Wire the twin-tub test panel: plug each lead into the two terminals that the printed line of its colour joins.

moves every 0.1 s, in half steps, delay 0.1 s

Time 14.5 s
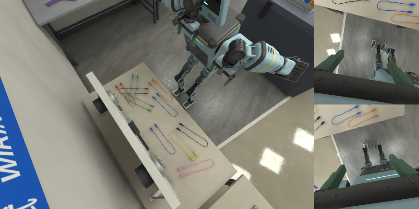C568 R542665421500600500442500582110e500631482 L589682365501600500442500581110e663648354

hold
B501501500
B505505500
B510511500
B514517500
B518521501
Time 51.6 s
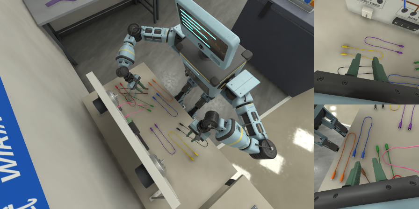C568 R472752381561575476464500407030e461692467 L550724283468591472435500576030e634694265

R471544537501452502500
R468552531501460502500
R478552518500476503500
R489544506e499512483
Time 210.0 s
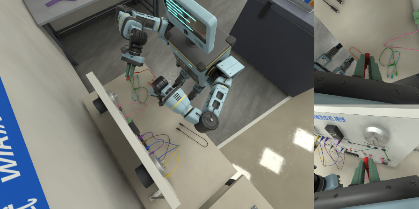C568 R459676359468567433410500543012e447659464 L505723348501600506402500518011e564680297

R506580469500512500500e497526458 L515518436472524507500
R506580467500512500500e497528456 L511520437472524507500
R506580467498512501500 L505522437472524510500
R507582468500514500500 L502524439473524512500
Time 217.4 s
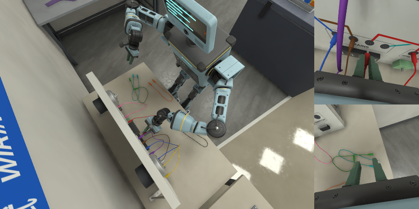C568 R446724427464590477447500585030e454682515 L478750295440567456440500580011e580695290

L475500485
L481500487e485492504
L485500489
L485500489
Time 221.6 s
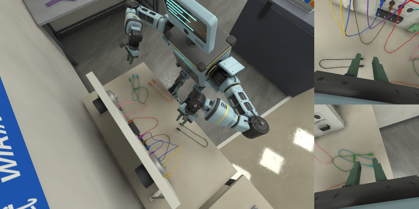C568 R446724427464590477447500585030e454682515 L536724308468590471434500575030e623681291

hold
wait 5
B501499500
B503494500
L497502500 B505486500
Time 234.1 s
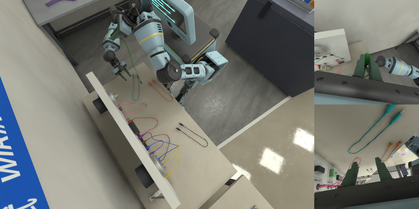C568 R440755410553574459562500579044e425699507 L441642400426567491488500599011e515649351

hold
hold
hold
hold
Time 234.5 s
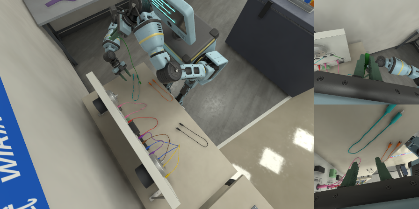C568 R440755410553574459562500579044e425699507 L441642400426567491488500599011e515649351

hold
hold
hold
hold
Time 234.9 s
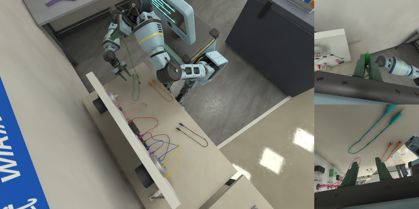C568 R440755410553574459562500579044e425699507 L441642400426567491488500599011e515649351

hold
hold
hold
hold
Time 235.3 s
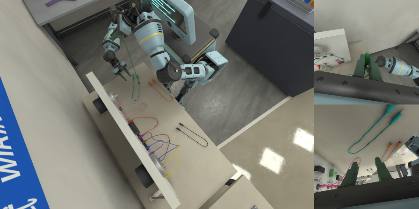C568 R440755410553574459562500579044e425699507 L441642400426567491488500599011e515649351

hold
hold
hold
hold
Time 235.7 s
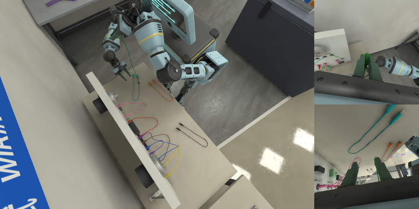C568 R440755410553574459562500579044e425699507 L441642400426567491488500599011e515649351

hold
hold
hold
hold
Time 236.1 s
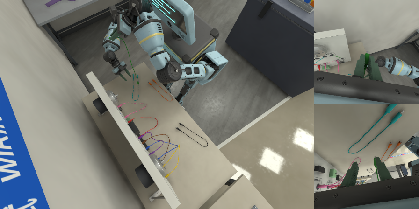C568 R440755410553574459562500579044e425699507 L441642400426567491488500599011e515649351

hold
hold
hold
hold
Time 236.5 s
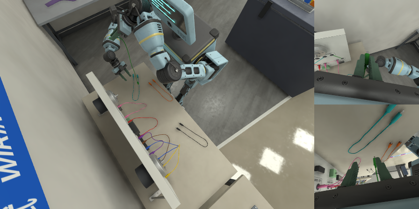C568 R440755410553574459562500579044e425699507 L441642400426567491488500599011e515649351

hold
hold
hold
hold
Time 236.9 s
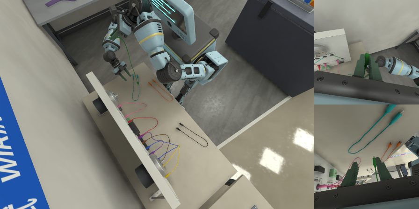C568 R440755410553574459562500579044e425699507 L441642400426567491488500599011e515649351

hold
hold
hold
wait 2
R525520493
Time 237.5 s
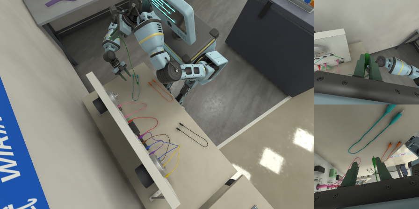C568 R440755410553574459562500579044e425699507 L441642400426567491488500599011e515649351

R551538484
R571540476
R575530472
R561518476
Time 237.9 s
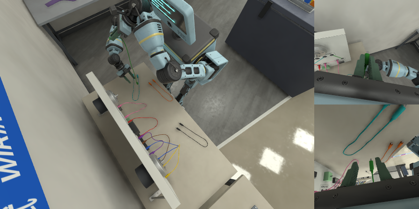C568 R449761407553574459561500579044e424703504 L441642400426567491488500599011e515649351

R539508481
R520502489
hold
hold
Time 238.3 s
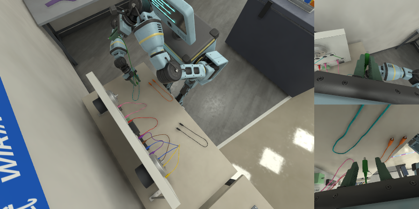C568 R459764403553574459561500579044e424704500 L441642400426567491488500599011e515649351

hold
R493498498
R487494497500500500460
R492496499500500500460
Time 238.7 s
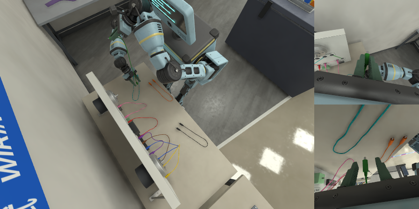C568 R458763403553574459562500579044e424704500 L441642400426567491488500599011e515649351

R497498500500500500460
R500500500500500500473
hold
hold
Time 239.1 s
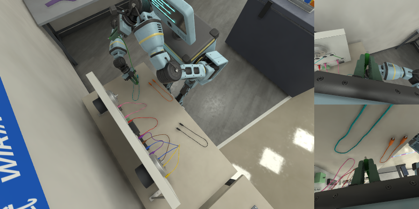C568 R458763402553574459562500579012e424704500 L441642400426567491488500599011e515649351

hold
hold
hold
hold
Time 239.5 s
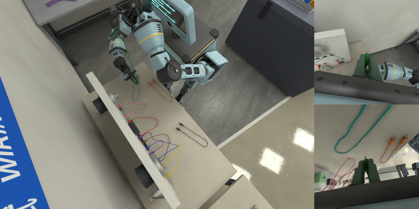C568 R458763402553574459561500579012e424704500 L441642400426567491488500599011e515649351

R497478505e498482507 L507522484
R492456512503498503500 L515546465500498500500
R495448522509488514500 L521564447500494500500
R501446530516478523500 L522574438500490500500
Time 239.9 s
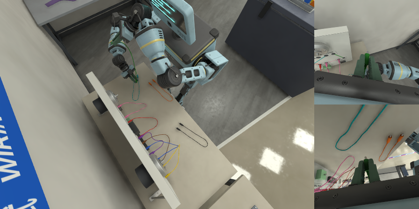C568 R456757404552576461560500580012e423701501 L443648395426566490487500599011e516652346

R501450533520470530500 L521576434500488497500
R498460530519466533500 L521574434500488497500
R495468522516466536500 L522570438500488500500
R490472516516466539500 L521566441500486500500
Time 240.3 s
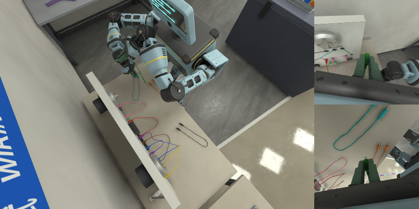C568 R457747411539590482541501591012e422691497 L448665380427567484479500598011e520664332

R485478507513468538500e498454453 L521564444500486500500
R480482498509468539500e501456450 L521562447500486500500e532536461
R477486491507466541500e502462452 L522562448500486500500
R475490482506466542500 L525560448500486497500
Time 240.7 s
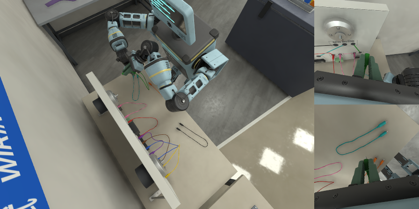C568 R453742412513599497516501599012e421681487 L453679368429566476468500595011e527674322

R473494473502468540500 L526558450500486497500
R472498463499468540500 L524556454500486500500
R473502455497466541500 L524556454500486500500
R473504448495466541500 L524556454500486500500
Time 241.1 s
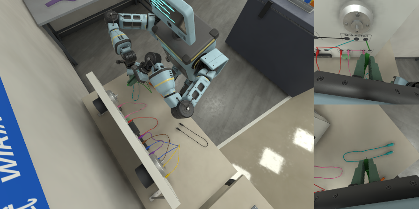C568 R447741405482598498490500600012e423675476 L458692357432567469458500591011e534682315

R473506439492468538500 L526552456500488500500
R475510432489468537500e514496447 L524552457500488500500
R479514424486468537500e515500446 L523550458500486500500
R478516417484468537500e515506449 L518548459500486500500
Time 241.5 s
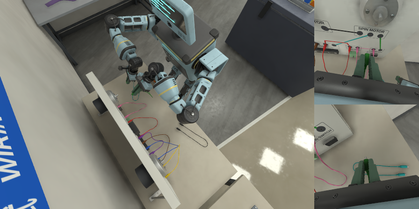C568 R441743391456588484466500594012e425674464 L464704347436567463450500586011e542690310

R479518411481468534500e515514452 L514546457500488500500
R478520410481470531500e514524455 L507542455500488500500
R471522410483474524500e512526461 L495536453500490500500
R461518418487482516500e510524471 L482528453500494500500
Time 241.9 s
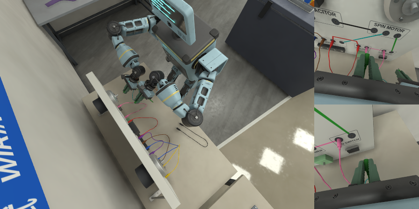C568 R435747369441570460443499582012e429678451 L466714336440567456441500581011e550697307

R460514442494490508500e506520482 L475518461500496500500
R465506464e504510492 L474506472
R480504485e502504496 L484502487
hold
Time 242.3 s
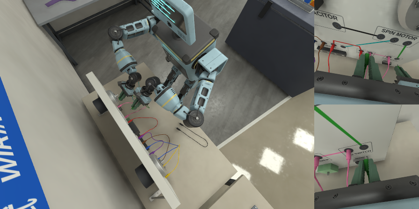C568 R428749360440567456440499580012e430680448 L461717330441567455440500580011e551698307

hold
L500498500
hold
hold
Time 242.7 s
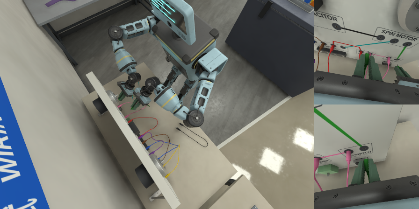C568 R428749360441567456440500580012e430680448 L461717330441567455440500580011e551698307

hold
hold
hold
hold
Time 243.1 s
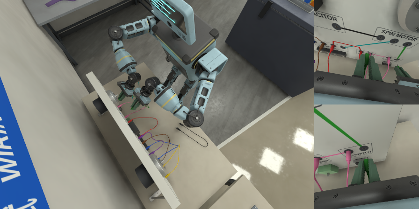C568 R428749360441567456440500580012e430680448 L461717330441567455440500580011e551698307

hold
hold
hold
hold
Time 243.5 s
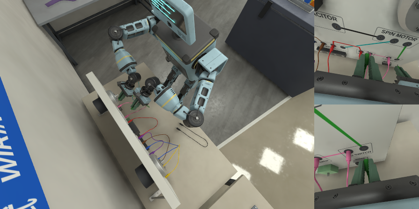C568 R428749360441567456440500580012e430680448 L461717330441567455440500580011e551698307

R490502490
R481504480
R481502480
R484500487
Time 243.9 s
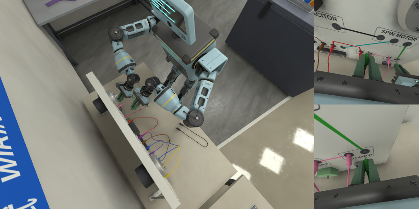C568 R425750358441567456440500580012e431681447 L461717330441567455440500580011e551698307

R485500489
R485500489
R483500488
R482500484e503498495
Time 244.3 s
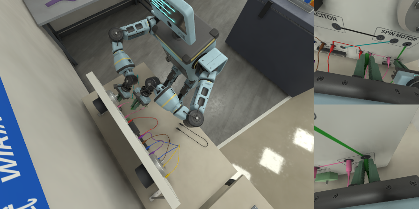C568 R422750356440567456440499580012e431682446 L461717330441567455440500580011e551698307

R483500486
hold
hold
hold
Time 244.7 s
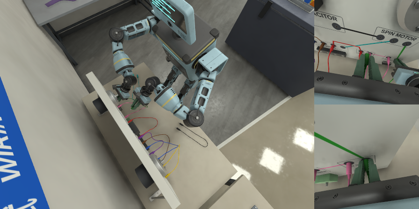C568 R421750355441568456440499580012e431682445 L461717330441567455440500580011e551698307

R498500494
R502500499
R503500500
hold
hold
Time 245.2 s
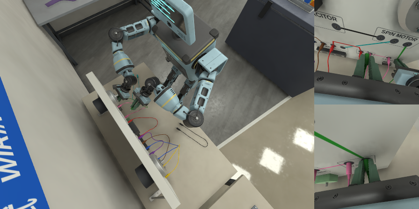C568 R421750355440567456440499580012e431682446 L461717330441567455440500580011e551698307

hold
R504500499500500500518
hold
hold
hold
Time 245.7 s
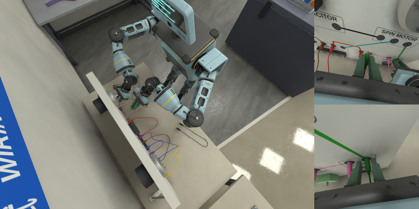C568 R422750355440567456440499580030e431682445 L461717330441567455440500580011e551698307

R506490511 L498500501
R520472525 L497500503
R532456546e488462533 L494498508
R536450569502500496500e485450548 L490498513
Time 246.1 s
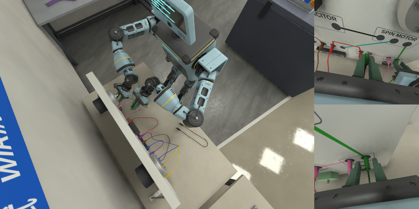C568 R424747357440567456440499580030e430680447 L461717330441567455440500580011e551698307

R530450584506502492500 L485500520
R522456593508504491500 L481502524
R514462599508504488500 L476502525
R510466603510504487500e485468590 L473500527e467494514
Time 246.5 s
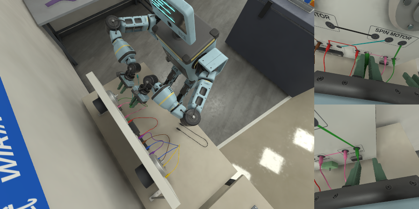C568 R431736374443571458441500581030e427670460 L458717334441567455440500580011e546698309

R504470606510504487500e490468596 L473498530
R499476607510504487500e493480602 L473498530
R494480606511504485500e499488609 L470498530e480496511
R489482607511504485500e506494614 L470500530e464500522
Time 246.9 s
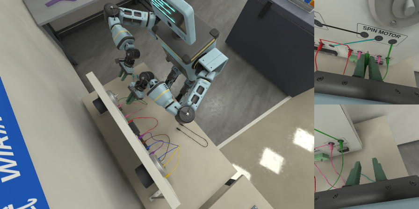C568 R432729400450580465443500582030e425664488 L451717341441567455440500580012e537696314

R488486608511504485500e513506616 L467502529
R485486608511504485500e519518618 L467500529
R480484605510504487500e529518618 L465494526
R478492603511504485500 L467502522
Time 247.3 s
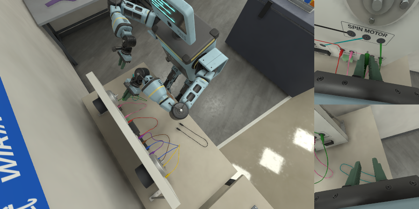C568 R430726420457586472445500584030e427666507 L445717347441567455440500580012e530697318

R479492585508504488500 L469498515
R480496561 L474500506
R487498534 L483500498
hold
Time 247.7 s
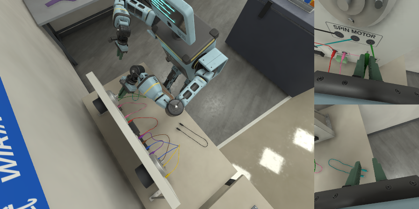C568 R425724439464590477447500585030e434672528 L438717350441567455440500580012e525696323

R498500501
hold
hold
hold
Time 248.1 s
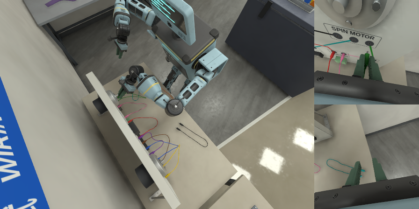C568 R425724441464590478447500585030e435674530 L437717350441567455440500580012e524696323

hold
L485502491
L473504483
L475504485
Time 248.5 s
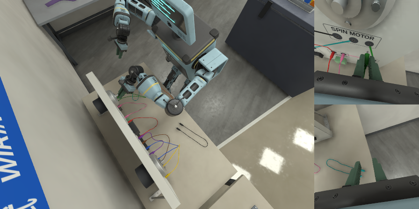C568 R425724441464590478447500585030e435674530 L436717349441567455440500580012e524696323

L483502488
L487500490
L485498489
L481498487e497492503
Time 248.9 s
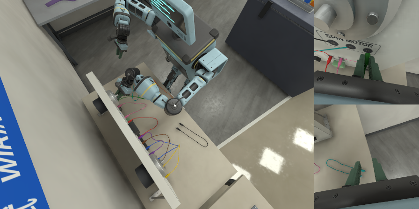C568 R425724441464590478447500585030e435674529 L431718346441567455440500580012e523697324

L477498485e497490503
L480500485
hold
hold
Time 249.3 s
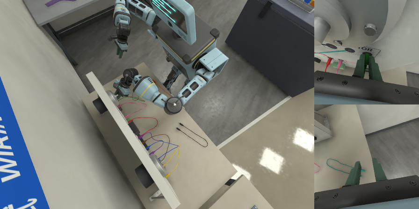C568 R425724441463590478447500585030e435673530 L430717345442568455440501580012e522695325

L495500497
L501500502
R497500500 L503500503
hold
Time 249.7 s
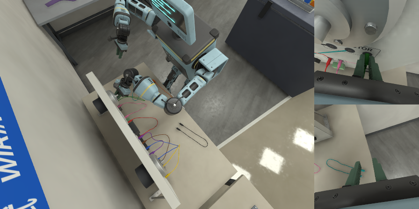C568 R425724441464590478447500585030e435673529 L430718345441567455440500580012e523696324

hold
hold
L501500502500500500518
hold
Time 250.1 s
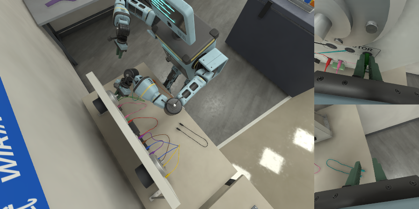C568 R425724441464590478447500585030e435673530 L430718345441567455440500580012e523696324

hold
hold
L501498502
L511488514
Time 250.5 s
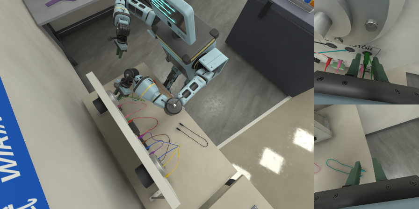C568 R425724441464590478447500585030e435673530 L430718345441567455440500580030e523696324

L528474531500502500500
L527472555502514499500
L517482577500532497500
L504496587502544496500e498496501
